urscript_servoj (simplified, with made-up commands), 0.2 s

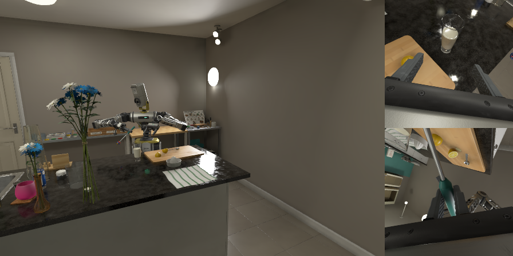R joints 65 64 -64 120 -64 35 108, 436 -82 222, 29 89 -35, -83 4 -56, 19. L joints 63 47 -55 124 -133 69 41, 504 100 206, 72 -40 -57, -48 -88 0, 95. Torso joints 467. Base. Camera 2428 346 608, -98 8 -18, 9 100 -1
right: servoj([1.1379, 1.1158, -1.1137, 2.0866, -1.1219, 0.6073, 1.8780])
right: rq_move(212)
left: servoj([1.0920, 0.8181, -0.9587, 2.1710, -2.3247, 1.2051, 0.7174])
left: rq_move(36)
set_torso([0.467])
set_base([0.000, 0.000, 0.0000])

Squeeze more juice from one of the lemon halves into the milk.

right: servoj([1.1066, 1.1208, -1.0770, 2.1062, -1.1781, 0.6359, 1.5828])
right: rq_move(255)
set_base([0.000, 0.000, -0.0002])
